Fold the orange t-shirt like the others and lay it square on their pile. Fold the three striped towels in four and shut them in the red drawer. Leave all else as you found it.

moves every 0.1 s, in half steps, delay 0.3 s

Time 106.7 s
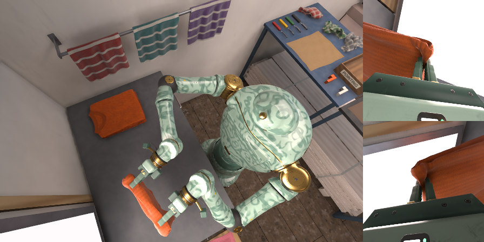C568 R450690261429530436522595521010e485675368 L480689228429531436477405479007e557724229

hold
L501496498499498502500
hold
hold
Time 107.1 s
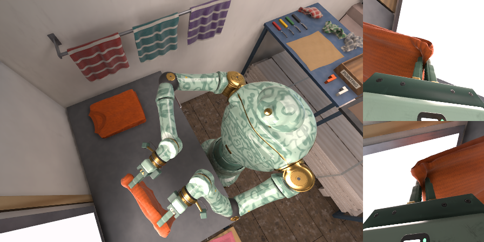C568 R450689261429530436522595521010e486671368 L479689228430531436477405479007e557728237

R487502500e500496496 L489504503
R464510495497502501500e502494492 L472510506499502502500
R449514494497504501500e504490488 L461514507498504504500
R446516495499504502500e505490482 L459516506
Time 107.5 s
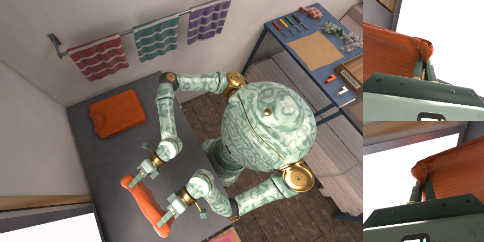C568 R449689260429530436522595521010e486671368 L479689228430531436477405479007e556727237

R449514494498502504500e506488485 L461516507498502504500
R451514495496502503500e506492485 L460514508496504503500
R450512497496504503500e506494480 L461514507
R449518494e507496474 L461516507499504502500
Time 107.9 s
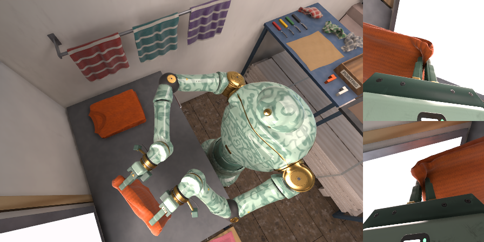C568 R438693259428529437521596519010e487669364 L470692229428529437479404481007e556725235

R449512494499502502500e507498474 L460512508498504504500
R451514495499504502500e507504470 L462516508498504504500
R451514495496504503500e507506465 L461516507498504504500
R449512494e509506466 L461514507
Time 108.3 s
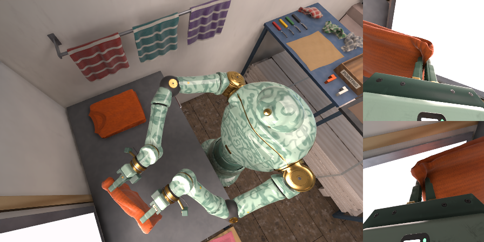C568 R426697258426527438521596517010e489668359 L461696230426527438479404483007e554722235

R449514494499502502500 L460516508499504502500
R449512494499504502500 L461512509498504504500
R466512496 L474512507
R487504500497502501500 L490504502
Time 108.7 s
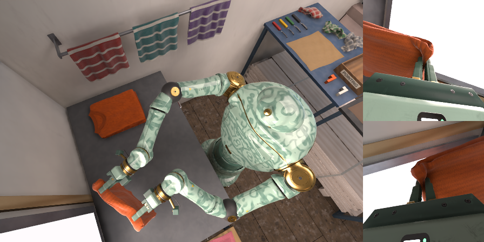C568 R415700256425525439520597516010e490670351 L451699231425525439481403484007e552718237

hold
hold
hold
hold
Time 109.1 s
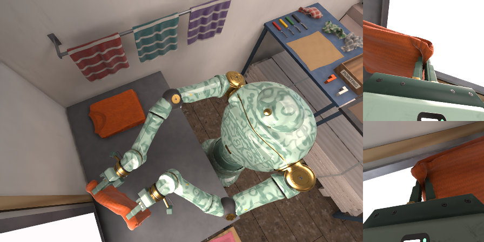C568 R410702256424524440519597515010e491674348 L448701232424524440481403485007e550717238

R500498500
R500496500
hold
hold
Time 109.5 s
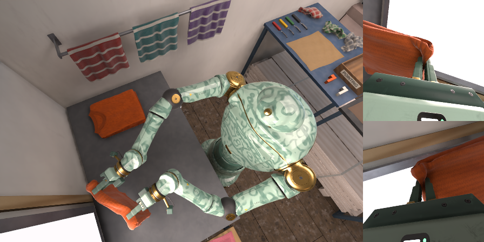C568 R410702256424524440519597514010e491674348 L448701232424524440481403485007e551717238

hold
hold
hold
hold
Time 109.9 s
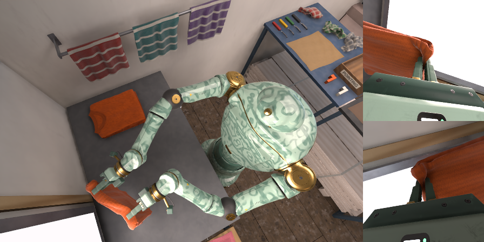C568 R410701255424524440519597514010e491673348 L448701232424524440481403485007e551717238

hold
hold
hold
hold
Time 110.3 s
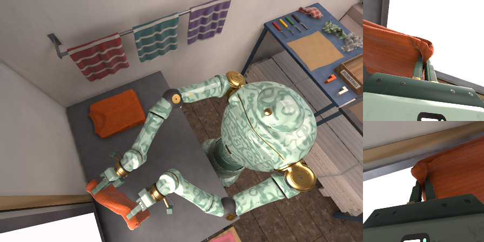C568 R410701255424524440519597514010e491673348 L448701232424524440481403485007e551717238

hold
hold
hold
hold
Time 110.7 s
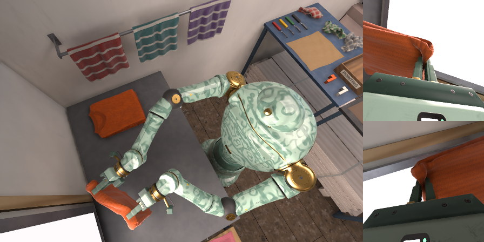C568 R410701255424524440519597514010e491673348 L448701232424524440481403485007e551717238

hold
hold
hold
B501499498
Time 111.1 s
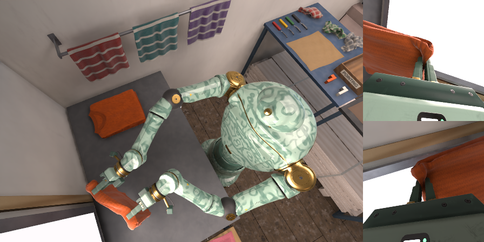C568 R410701255424524440519597514010e491673348 L448701232424524440481403485007e551717238

B503497493
B506494485
B509490478
B512487472
B514485466
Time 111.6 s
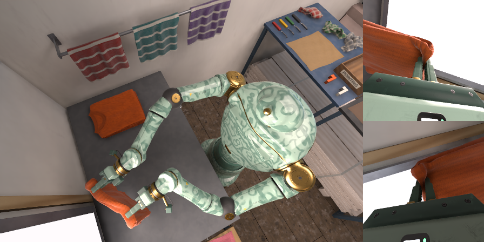C568 R407701260422524442520597514010e490673351 L444701236422524442481403485007e547717240

B516482461
B518480456
B519479453
B520478451
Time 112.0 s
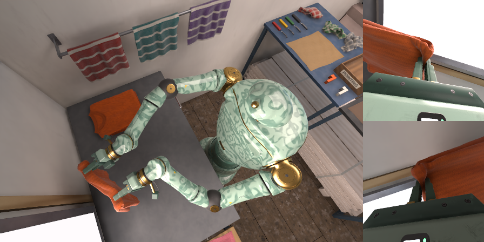C568 R393701283417524450521597512010e484673365 L428701255417524449479403487007e530717249

B521477451
B521477450
B520478451
B519479453
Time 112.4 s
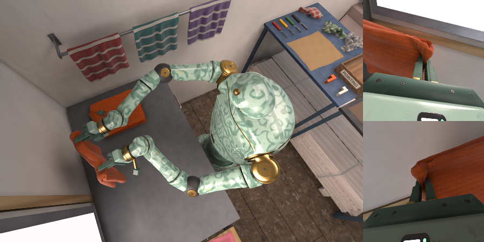C568 R377701319411524462523597509010e479673387 L407701286411524462478403490007e508717265

B517480456
B516482461
B514485466
B512488472
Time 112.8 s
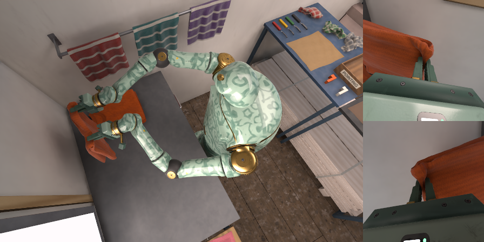C568 R366702355406524475524597506010e477673408 L391701319406524475477403494007e488717284

B509491479
B506494486
B503497493
hold
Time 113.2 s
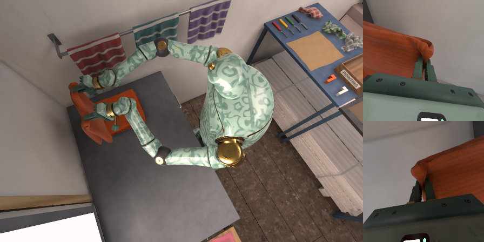C568 R362702379404524483524597503010e477673421 L384701340404524483476403496007e477717297

hold
hold
hold
hold
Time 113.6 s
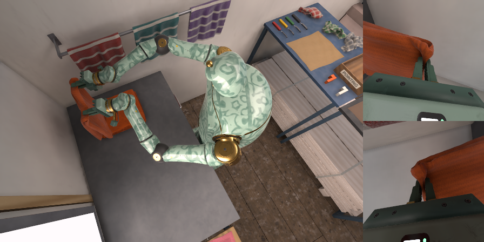C568 R362701382404524485524597503010e477673423 L383701343404524484476403496007e476717299

R502498500
hold
hold
hold
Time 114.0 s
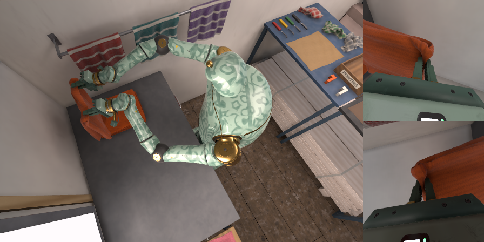C568 R362701382404524485524597503010e477673423 L383701343404524484476403496007e476717298

hold
hold
hold
hold
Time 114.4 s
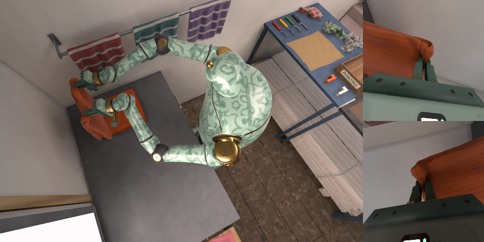C568 R362701382404524485524597503010e477673423 L383701343404524484476403496007e476717298

hold
hold
hold
hold
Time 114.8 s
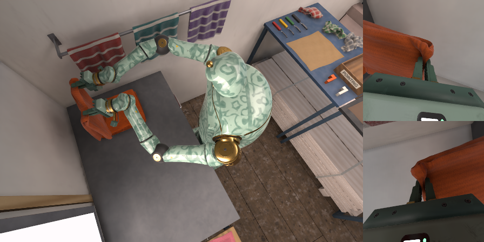C568 R362701382404524485524597503010e477673423 L383701343404524484476403496007e476717298

hold
hold
hold
hold
hold
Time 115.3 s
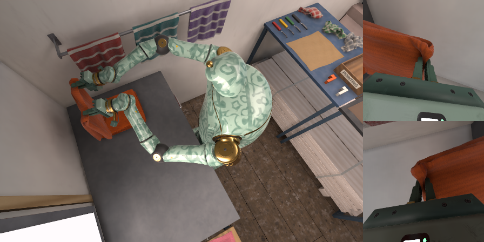C568 R362701382404524485524597503010e477673423 L383701343404524484476403496007e476717298

B503501500
B508502501
B512504502
B515504502
B514504502
B511503501
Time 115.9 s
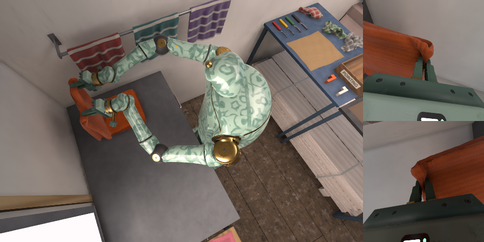C568 R359701380404524484524597503010e474673422 L381701342404524484476403496007e473717297

B506502501
hold
hold
hold
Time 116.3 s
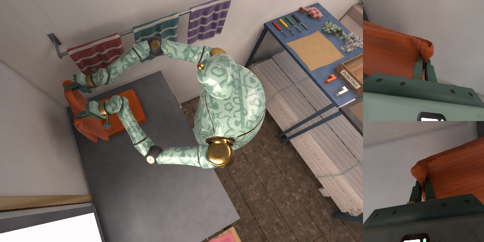C568 R353702378404524484524597503010e469673421 L375701340404524484476403496007e469717296

hold
hold
R492504512500504500500 L490504510500502500500
R483510526500506500500 L478510522500506500500
